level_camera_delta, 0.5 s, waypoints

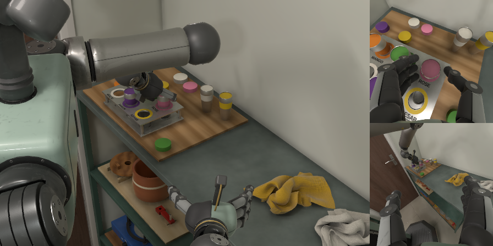R 32 805 882, 3 30 95, 99 13 -7, 126, tips 0 -75 145, 23 74 147, 0 74 147, -23 74 147. L -91 1016 1583, 37 71 60, 84 2 -54, 54, tips 0 36 145, 23 -34 146, 0 -36 146, -23 -34 146. Base. Camera 1122, -1 58 81, 100 2 0

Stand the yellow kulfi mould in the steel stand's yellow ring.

R500500500 L514458500500498500500t500501500i500500500m500502500r500499500 B500500500
